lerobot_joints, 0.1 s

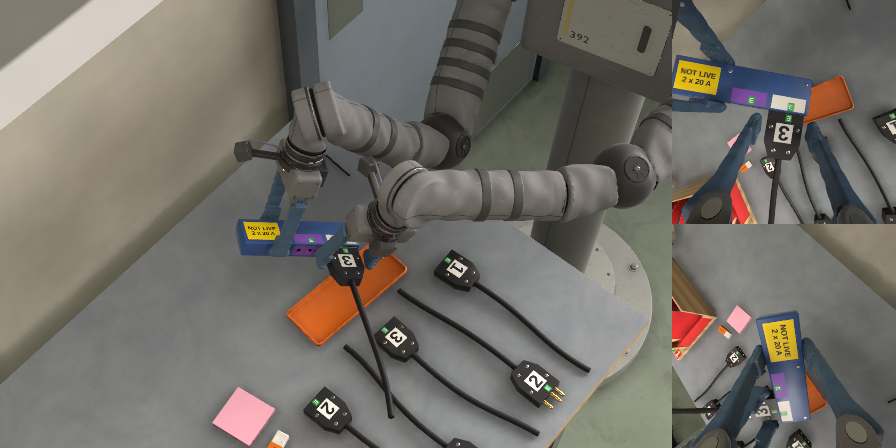R joints 56 -11 22 94 37 -156 -97, 657 -339 203, 41 -13 -90, -69 -70 -21, 55. L joints 85 -14 -67 44 -131 96 64, 628 -221 177, 10 -40 -91, -60 71 -37, 69. Camera 1391 234 1747, -44 -27 -85, -49 87 -3
{"right_j1.pos": 56.0, "right_j2.pos": -10.5, "right_j3.pos": 21.8, "right_j4.pos": 94.1, "right_j5.pos": 36.7, "right_j6.pos": -155.9, "right_j7.pos": -96.7, "right_grip.pos": 44, "left_j1.pos": 84.6, "left_j2.pos": -13.8, "left_j3.pos": -67.4, "left_j4.pos": 43.8, "left_j5.pos": -131.4, "left_j6.pos": 95.6, "left_j7.pos": 64.1, "left_grip.pos": 56}

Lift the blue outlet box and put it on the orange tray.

{"right_j1.pos": 56.3, "right_j2.pos": -10.7, "right_j3.pos": 22.2, "right_j4.pos": 94.1, "right_j5.pos": 36.6, "right_j6.pos": -156.2, "right_j7.pos": -96.6, "right_grip.pos": 37, "left_j1.pos": 84.6, "left_j2.pos": -13.7, "left_j3.pos": -67.4, "left_j4.pos": 43.9, "left_j5.pos": -131.4, "left_j6.pos": 95.6, "left_j7.pos": 64.1, "left_grip.pos": 63}
